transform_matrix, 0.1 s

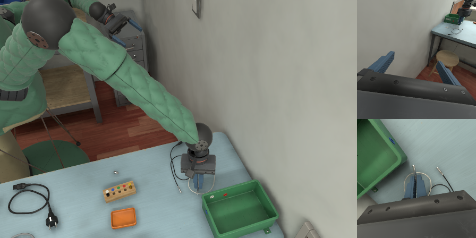R 569 -813 45, -3 -17 -98, -85 53 -6, 5. L 625 -33 195, 50 -78 -37, -86 -44 -25, 110. Camera 251 -1296 936, 31 63 -71, 90 -44 1
right matrix: -0.529 -0.848 -0.034 0.569 -0.833 0.526 -0.172 -0.813 0.164 -0.063 -0.984 0.045; gripper: 0.005
left matrix: -0.034 -0.863 0.504 0.625 -0.445 -0.438 -0.781 -0.033 0.895 -0.250 -0.369 0.195; gripper: 0.110

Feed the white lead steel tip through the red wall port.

right matrix: -0.358 -0.933 -0.044 0.606 -0.895 0.357 -0.268 -0.808 0.266 -0.057 -0.962 0.046; gripper: 0.000
left matrix: -0.035 -0.863 0.504 0.625 -0.444 -0.439 -0.781 -0.033 0.895 -0.252 -0.368 0.195
